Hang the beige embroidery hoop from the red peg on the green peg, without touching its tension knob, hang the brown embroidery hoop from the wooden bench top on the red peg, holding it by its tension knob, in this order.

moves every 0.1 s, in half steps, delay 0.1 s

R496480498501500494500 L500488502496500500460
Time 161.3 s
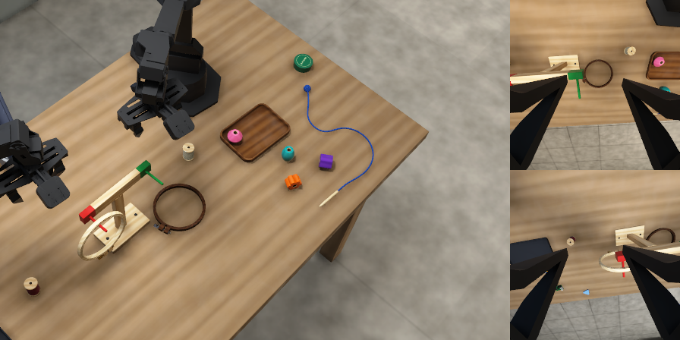C557 R417809427499600500577501563066 L470809468500600501578499563066

L498490496496496502460
L491492487494488504460
L484498475493476507466
L479504464493466509500
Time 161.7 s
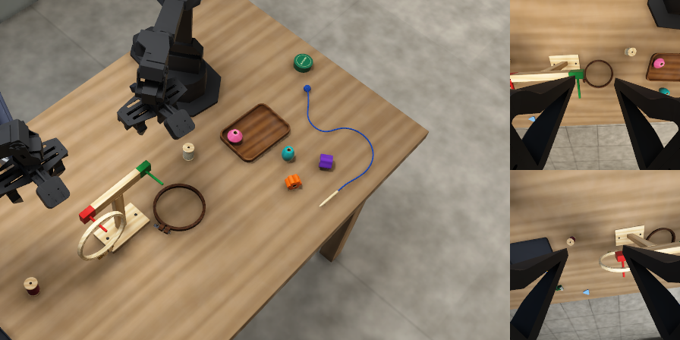C557 R417809427499600500577501563066 L469809468499600500575500566043

L476508458493458509500
L474510454493454511500
L472510454493452511500
L472510454493452511500
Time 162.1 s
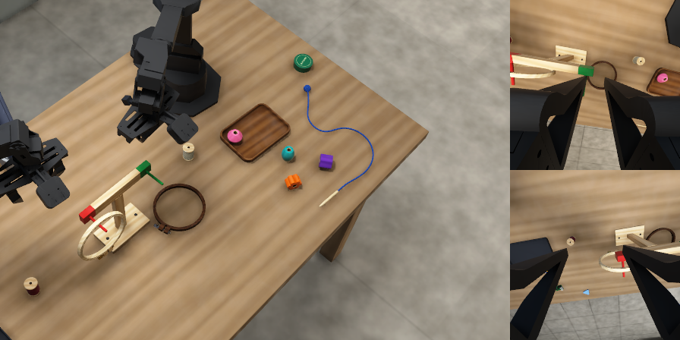C557 R417809427499600500577501563066 L466812461495600497555505583022

L472510454493452511500
L472508452493452511500
L474508452493452511500
L474508452493452511500
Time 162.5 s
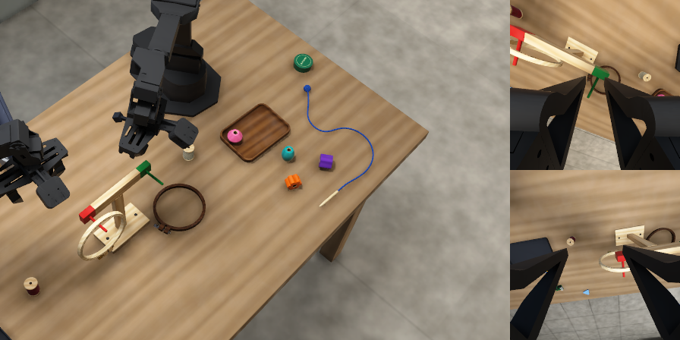C557 R417809427499600500577501563066 L462815454491599493529509595022

L474508452493452511500
L472508452493452511500
L472508452493452511500
L474506452491452511500
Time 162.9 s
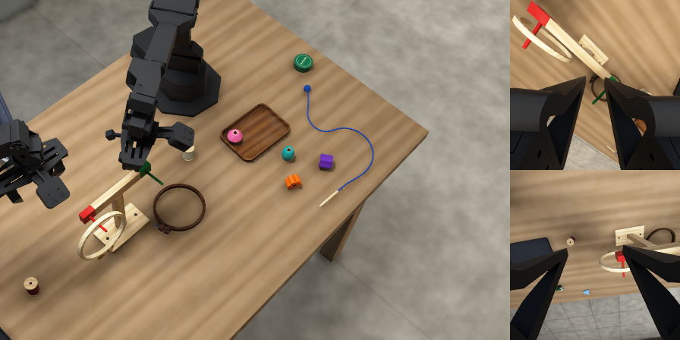C557 R417809427499600500577501563066 L459818447489599489502512599022

L476506452491452509500
L474506452491452509500
L474506452493452509500
L474506452493452511500
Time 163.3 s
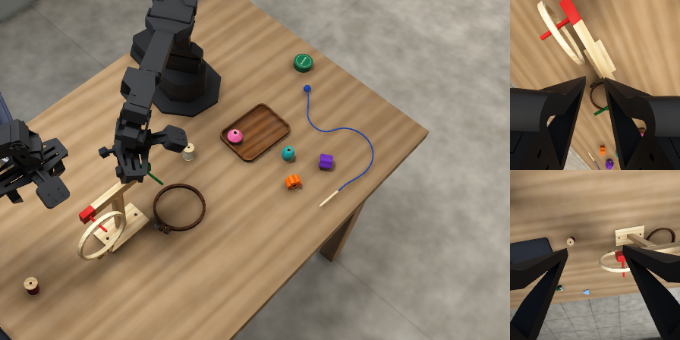C557 R417810427499600500577501563066 L456820442489598484477513596022

L474506452493452511500
L474506454491452511500
L474504454491454511500
L476502454491454509500
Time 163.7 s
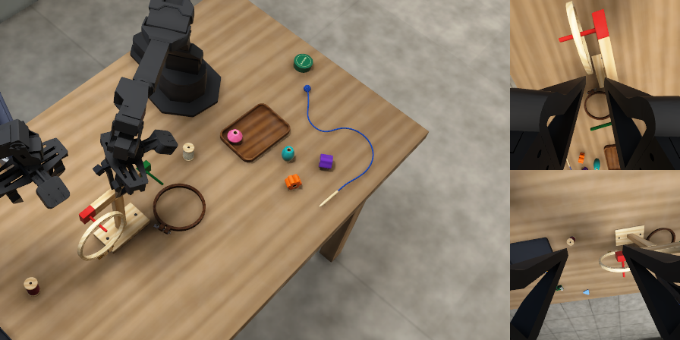C557 R417810427499600500577501563066 L452823434489597478448513584022

L478502458493458509500
L481500463493464507500
L486496473494476504500
hold
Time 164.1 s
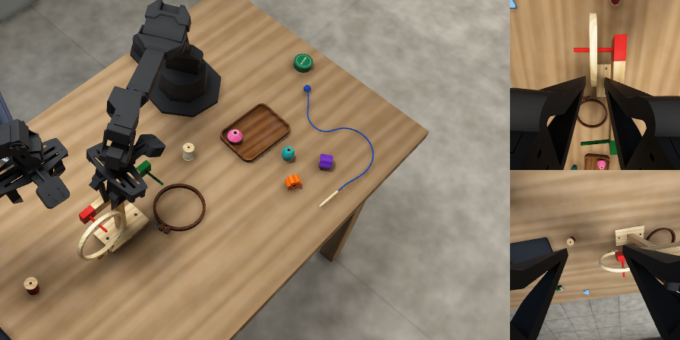C557 R417810427499600500577501563066 L450825429490596475432512572022

hold
hold
hold
L500484502494498503500
L503484506492498503500
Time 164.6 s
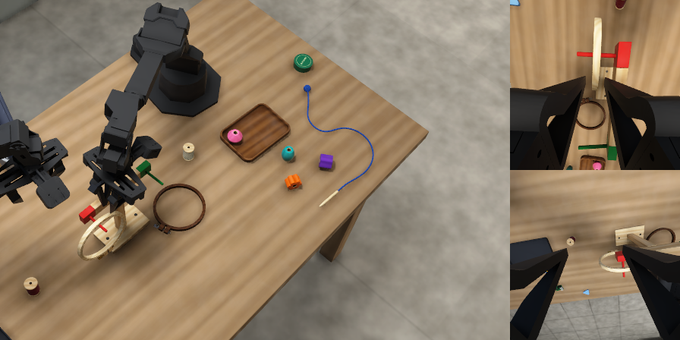C557 R417810427499600500577501563066 L449826428491596474430512570022

L503494506
L501496506492500503500
L498506500494500503500
L498516496496500500500
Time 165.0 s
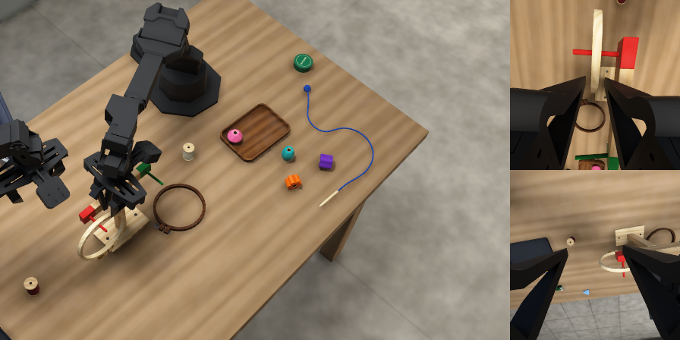C557 R417810427499600500578501563066 L449832428491596475429512570022

L496516496
L496514496498502500478
hold
hold
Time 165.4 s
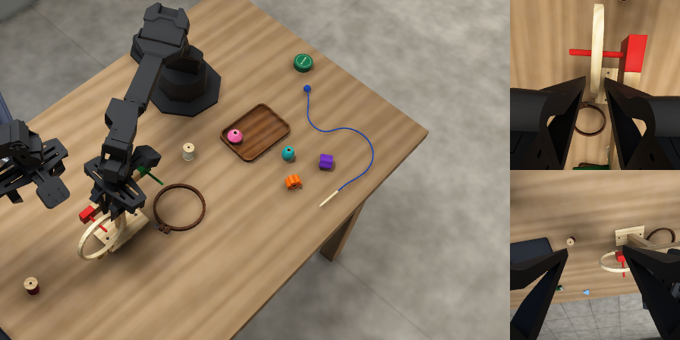C557 R417810427499600500577501563066 L449834427491596475430512570013

hold
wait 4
L500482498
L504470496498500502500
L513456489
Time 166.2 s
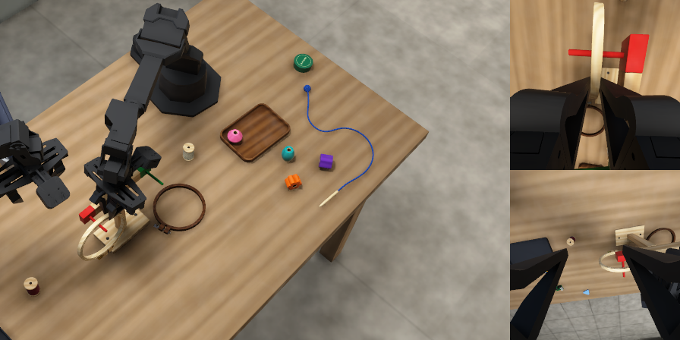C557 R417810427499600500578501563066 L449834428492597475430512570009

L522448478
L537452467498498500500
L551458462
L566454474494498501500
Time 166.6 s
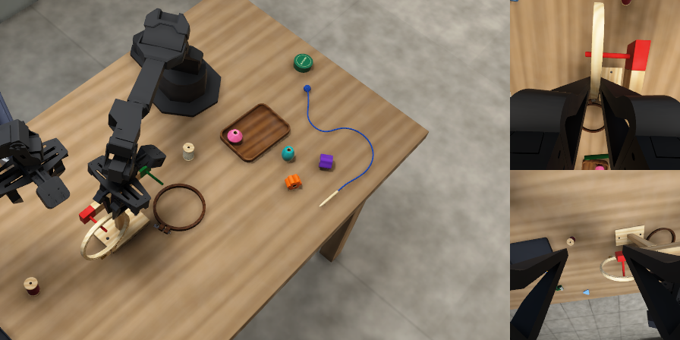C557 R417810427499600500578501563066 L453829424492597476430512570009

L576448500490498503500
L583454533
L588456565
L590452589488500501500
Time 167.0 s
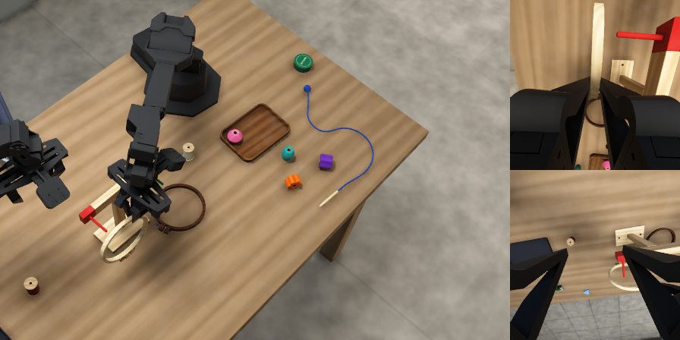C557 R417810427499600500578501563066 L464829425492597477429511570009

L591458599
L591464603490498501500
L587468601492498501500
L576470588
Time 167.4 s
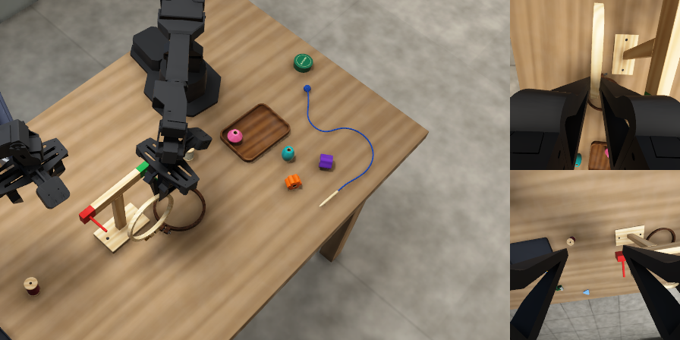C557 R417810427499600500578501563066 L478829439492597476429511570009

L558470571
L538470547
hold
hold
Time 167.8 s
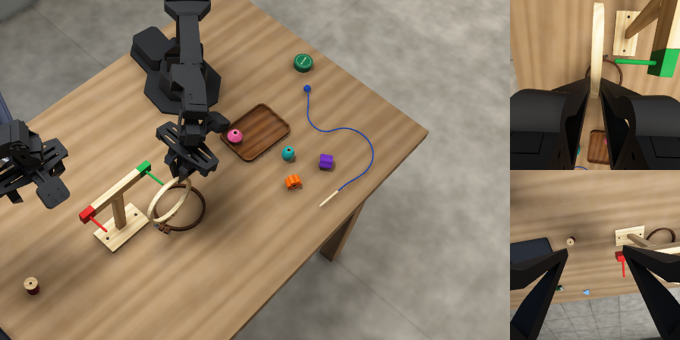C557 R417810427499600500578501563066 L487829449492597477429511570009

hold
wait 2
L493470513
L484472523492500499500
L469472535
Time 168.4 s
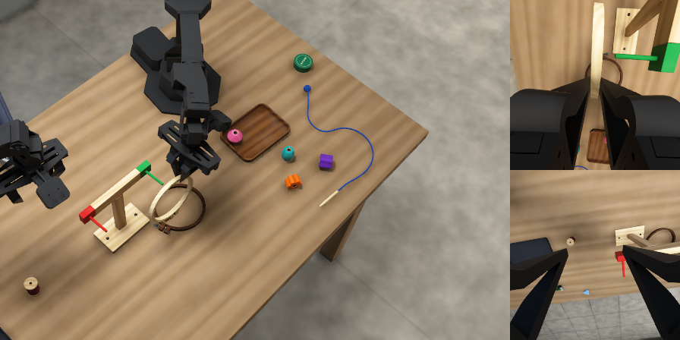C557 R417810427499600500578501563066 L487829450492597477429510570009

L457474542
L452474546490500499500
L450478546
L455482542490502499500
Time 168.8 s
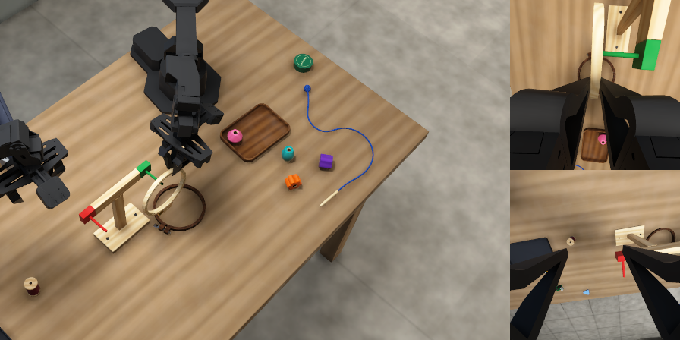C557 R417810427499600500578501563066 L482829455492597477429511569009

L465490533
L476502522
L485514513494502501500
L491516507496502500500
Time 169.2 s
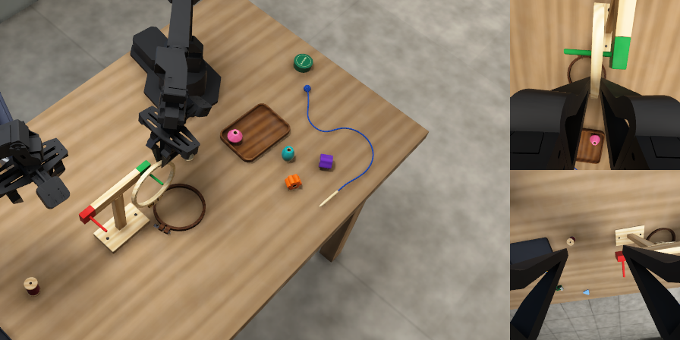C557 R417810427499600500578501563066 L475832460493597477429512570009

L494514504
L496506502
hold
hold
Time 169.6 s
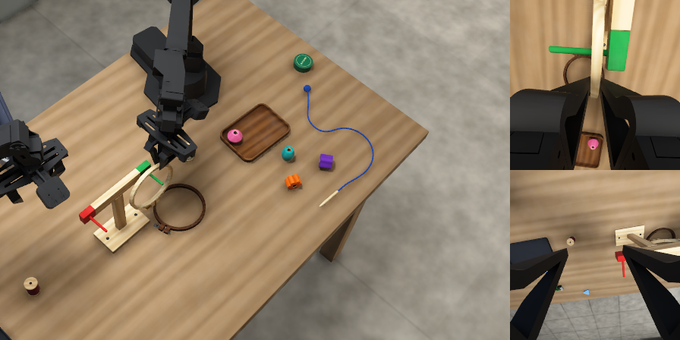C557 R417810427499600500578501563066 L475835461493597477430512570009

L498492502498502500500
L498492502
hold
L498492502498502500510
hold
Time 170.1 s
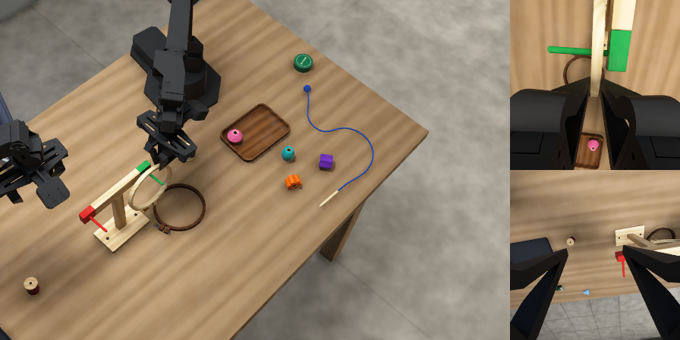C557 R417810427499600500578501563066 L475836461493597476430512570012

hold
hold
L498488502498500500500
L502466504494500501500
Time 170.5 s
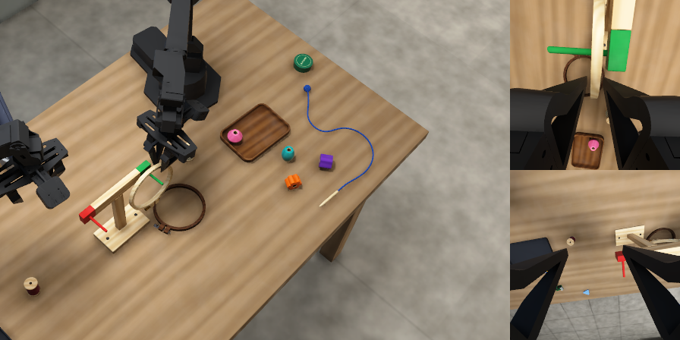C557 R417810427499600500578501563066 L475836461493597476430512570019

L507440507492500501500
L515418509
L525406506490504503500
L537420491496512504500
